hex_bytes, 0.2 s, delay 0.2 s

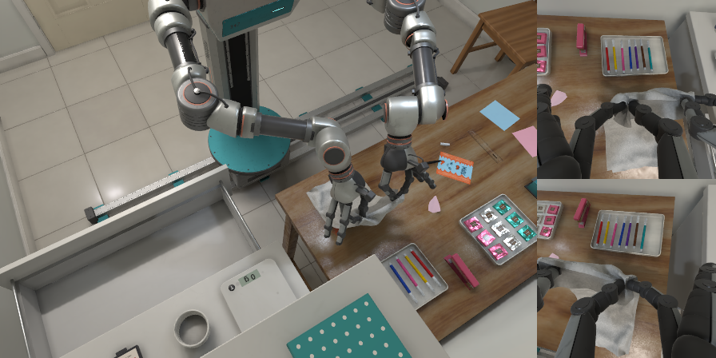R 251 924 406, 41 83 -38, -73 5 -68, 0, tips 0 -11 145, 23 100 132, 0 7 145, -23 99 132. L 357 911 464, 12 83 -54, -93 -9 -35, 1, tips 0 11 145, 23 -100 131, 0 -8 145, -23 -100 131. Base. Camera 1857, 1 87 49, 100 -1 0

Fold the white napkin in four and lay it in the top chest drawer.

8257BE6598267CB800FFF8008008008008008008008008008008008008208446607F07BE7F9FFF800800800800800800800800800800800800800800800
